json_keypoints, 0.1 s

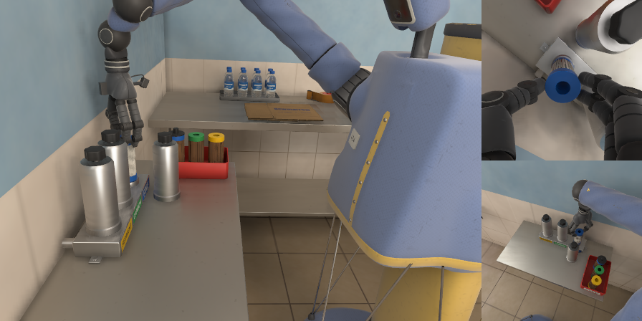R 773 -153 178, 0 0 -100, -55 83 0, 47, tips 0 -35 176, 15 34 178, -15 34 178. Base. Camera 583 807 511, -13 -91 -39, -99 12 5
{"arm": {"points": [772.9, -153.3, 298.1, 791.3, -181.2, 178.0, 754.1, -125.4, 178.1], "thumb": [0.0, -35.3, 176.2], "index": [15.2, 34.5, 178.0], "middle": [-15.2, 34.1, 177.8]}, "base": [0.0, 0.0, 0.000]}

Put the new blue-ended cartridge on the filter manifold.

{"arm": {"points": [773.0, -153.5, 310.7, 792.9, -183.7, 190.7, 752.7, -123.2, 190.8], "thumb": [0.0, -36.4, 176.2], "index": [15.2, 37.2, 178.0], "middle": [-15.2, 36.9, 177.8]}, "base": [0.0, -0.1, 0.000]}
